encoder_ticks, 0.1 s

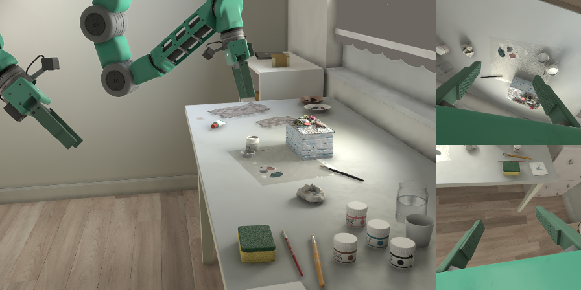R joints 3 -53 61 105 59 -98 143, 412 -142 225, 50 46 -74, 84 -46 28, 104. L joints 35 -31 33 126 130 146 -30, 300 408 215, 29 4 -95, -83 50 -23, 104. Torso joints 391. Base. Camera 1324 -498 502, -75 59 -30, 62 78 -3
2086,1443,2747,3237,2724,933,3676,104,2448,1690,2429,3477,3523,3711,1712,104,391,0,0,2048

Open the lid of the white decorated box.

2086,1443,2747,3237,2724,933,3677,104,2482,1750,2356,3486,3527,3641,1964,104,391,0,0,2048
